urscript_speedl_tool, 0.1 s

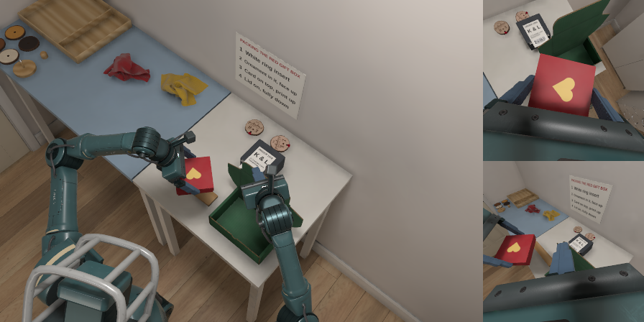R 62 1033 594, -18 48 86, 96 -10 26, 0. L -116 1114 635, 49 87 7, 14 -1 -99, 105. Base. Camera 2215, 2 85 52, 100 -2 0

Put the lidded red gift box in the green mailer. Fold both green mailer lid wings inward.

speedl(in_tool([-0.052, -0.007, 0.030, 0.00, 0.00, 0.00]), a=5) # right
rq_move(255) # right
speedl(in_tool([-0.027, 0.000, 0.047, 0.00, 0.00, 0.00]), a=5) # left
rq_move(22) # left
set_base([0.000, 0.000, 0.00])
